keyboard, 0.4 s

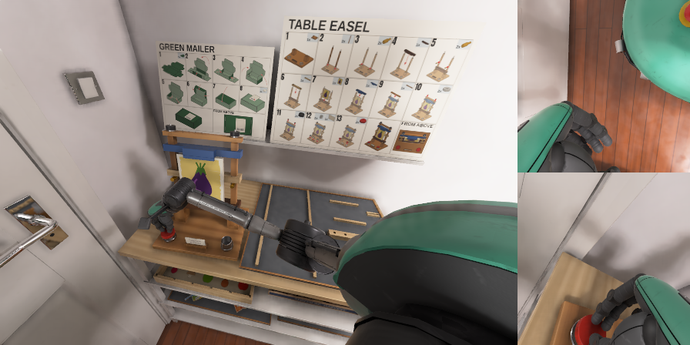R -292 507 376, 1 100 1, -92 0 40, 9, tips 15 33 124, 23 57 125, 6 57 125, -10 40 66, -21 39 59. L -273 961 -327, 27 72 -65, 50 -67 -54, 25, tips 15 -27 124, 21 -67 126, 4 -66 125, -12 -68 122, -27 -70 109. Base. Head -36 31. Camera 1360, 3 57 82, 100 -5 0

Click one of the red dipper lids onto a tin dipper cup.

R> x9 thumb 0 5 0 index 0 -4 0 middle 0 -4 0
